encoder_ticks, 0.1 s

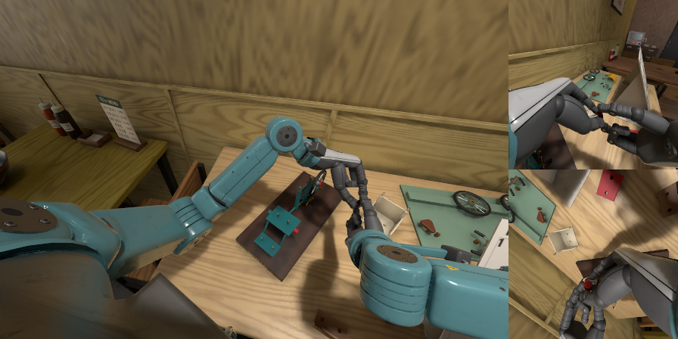R joints 87 19 -104 124 20 -83 -86, 489 4 198, 94 34 -4, -2 -4 -100, 18, tips 15 24 124, 15 69 125, 6 44 74. L joints 40 12 -20 102 60 -79 27, 500 14 203, -30 -67 -68, -91 42 0, 5, tips 15 -33 124, 15 -60 126, 7 -45 63. Torso joints 284. Base. Head 34 46. Camera 144 46 581, 58 39 -71, 56 -83 0
3043,2268,863,3457,2276,1099,1064,18,15,24,124,15,69,125,6,44,74,2498,2187,1821,3204,2730,1148,2360,5,15,-33,124,15,-60,126,7,-45,63,284,0,0,2048,2438,2567

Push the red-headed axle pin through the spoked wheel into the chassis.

3043,2269,863,3457,2276,1100,1063,13,15,28,124,15,66,125,6,43,74,2498,2187,1822,3204,2731,1149,2360,0,16,-42,121,17,-50,123,7,-45,63,284,0,0,2048,2438,2567
